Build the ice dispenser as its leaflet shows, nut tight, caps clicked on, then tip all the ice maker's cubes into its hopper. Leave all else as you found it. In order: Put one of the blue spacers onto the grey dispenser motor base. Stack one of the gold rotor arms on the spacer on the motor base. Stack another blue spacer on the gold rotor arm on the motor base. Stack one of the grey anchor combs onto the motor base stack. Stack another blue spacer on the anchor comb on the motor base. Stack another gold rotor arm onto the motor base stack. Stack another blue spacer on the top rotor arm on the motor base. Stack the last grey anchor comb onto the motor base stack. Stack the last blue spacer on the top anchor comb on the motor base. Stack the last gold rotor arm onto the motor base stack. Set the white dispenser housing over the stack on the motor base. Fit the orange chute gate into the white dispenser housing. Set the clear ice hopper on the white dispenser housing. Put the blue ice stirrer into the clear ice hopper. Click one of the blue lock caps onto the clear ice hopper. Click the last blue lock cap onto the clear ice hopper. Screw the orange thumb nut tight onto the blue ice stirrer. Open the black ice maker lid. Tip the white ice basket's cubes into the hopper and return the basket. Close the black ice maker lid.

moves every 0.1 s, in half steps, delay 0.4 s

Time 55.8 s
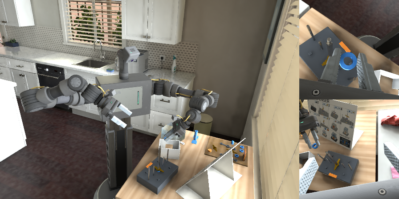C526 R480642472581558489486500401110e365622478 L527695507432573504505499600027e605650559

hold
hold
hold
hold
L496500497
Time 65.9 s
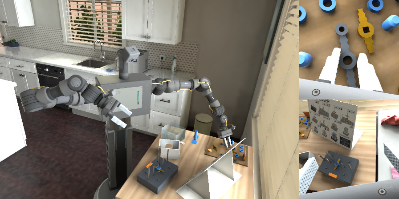C526 R480642472581558489486500401110e365622478 L665759578527583451412500452025e613655641

L426438457500524500500
L410446446500532500500
L403454441500536500500
L403458439500534502500
L403460439500534502500
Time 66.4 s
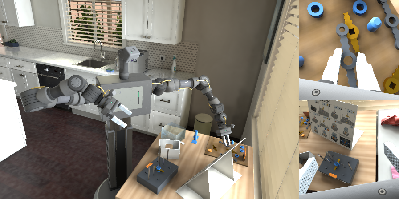C526 R480642472581558489486500401110e365622478 L657750573523583449408500460025e612650645

L403460441500532502500
L401458440500532500500
L401458440500532500500
L401458440500534500500
L403458441500532502500
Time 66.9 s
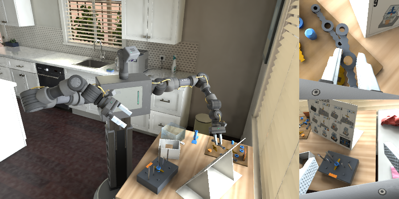C526 R480642472581558489486500401110e365622478 L633739558506583444401500489025e611647647

L403458441502532502500
L403458441500532500500
L402460443500532500500
L402458443500532500500e520520428
L402458443502532502500e518516418
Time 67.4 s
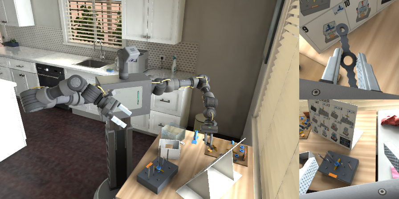C526 R480642472581558489486500401110e365622478 L610730545492583444401500514025e613649643

L404458443500532500500e515510409
L402460443500532500500
L402458443500532500500
L402458445500532502500
L402458445500532502500
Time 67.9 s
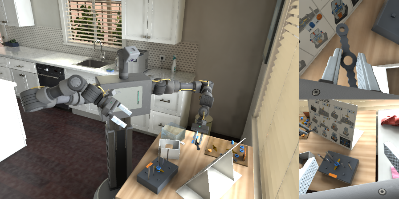C526 R480642472581558489486500401110e365622478 L583718529476583450410500544025e618655622

L404458445500532500500
L404458443500532500500
L404458445500532500500e472480380
L404458445500532500500e465472383
L404458445500532500500
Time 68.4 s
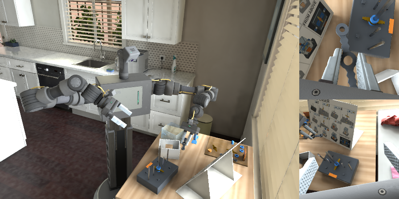C526 R480642472581558489486500401110e365622478 L558707514462583458426500567025e618656593

L409460450500530502500
L443474468500518502500
L478488488
hold
hold
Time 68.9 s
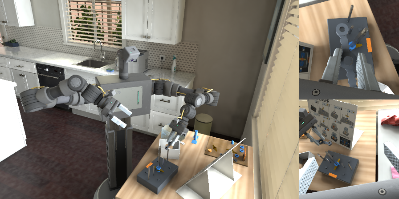C526 R480642472581558489486500401110e365622478 L536698502453583470446500584025e611651569

L502500502500500500500
L492504499
L474508500
L463510502500500498500
L461512503
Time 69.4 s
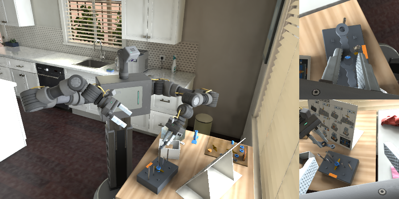C526 R480642472581558489486500401110e365622478 L531696499451583472450500587025e606649561

L471514503
L484518501
L496522499
L500526500
L500528502
